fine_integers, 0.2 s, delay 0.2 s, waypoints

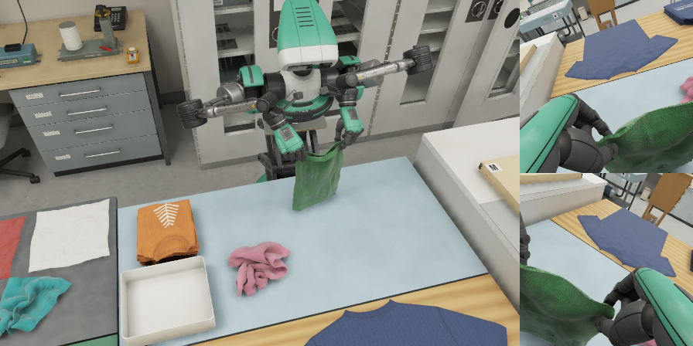R 503 -108 1091, -8 29 -95, 96 28 0, 0, tips 16 39 123, 17 58 125, 7 45 63, -10 42 56, -22 42 51. L 471 41 1090, 9 -29 -95, -96 -29 0, 0, tips 16 -38 123, 16 -57 125, 7 -45 63, -10 -43 56, -22 -42 51. Base. Camera 1510 -416 2077, -69 12 -71, 17 98 -1
50279,-10775,109094,-17331,-23092,-2702,0,1604,3863,12338,1655,5800,12473,688,4484,6300,-983,4248,5597,-2201,4150,5095,47080,4069,108961,23565,-17568,3635,0,1587,-3791,12348,1628,-5698,12488,691,-4481,6309,-1043,-4255,5569,-2201,-4212,5085,0,0,0

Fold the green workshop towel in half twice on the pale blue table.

52702,-10065,107614,-17330,-23077,-2639,0,1628,4876,11993,1761,4688,12018,685,4493,6303,-994,4231,5582,-2162,4140,5104,49563,4828,107372,23542,-17544,3612,0,1648,-4852,11986,1760,-4583,12036,687,-4487,6308,-1016,-4241,5604,-2130,-4136,5181,6,12,-1
